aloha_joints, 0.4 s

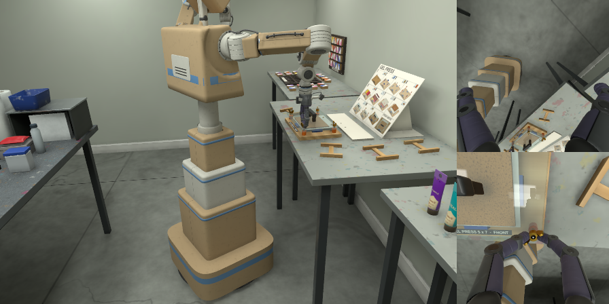R joints 99 52 -121 117 -66 -6 -89, 321 -338 894, 0 0 -100, -47 -88 0, 11, tips 0 -14 146, 0 14 147. L joints 143 43 -141 89 -81 36 -47, 391 429 1130, 0 0 -100, 98 18 0, 126, tips 0 101 127, 0 -103 129. Torso joints 554. Base. Camera -727 -1415 1412, 46 79 -40, 85 -53 -6
[2.494, 0.748, -2.454, 1.560, -1.415, 0.620, -0.816, 1.00, 0.000, 0.101, 0.127, 0.000, -0.103, 0.129, 1.730, 0.900, -2.104, 2.037, -1.155, -0.100, -1.559, 0.09, 0.000, -0.014, 0.146, 0.000, 0.014, 0.147, 0.554, 0.000, 0.000, 0.000]

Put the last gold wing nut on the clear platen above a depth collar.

[2.494, 0.748, -2.454, 1.560, -1.415, 0.620, -0.816, 1.00, 0.000, 0.102, 0.126, 0.000, -0.103, 0.129, 1.694, 0.912, -2.050, 2.031, -1.188, -0.108, -1.054, 0.00, 0.000, -0.003, 0.141, 0.000, -0.002, 0.140, 0.554, 0.000, 0.000, 0.000]
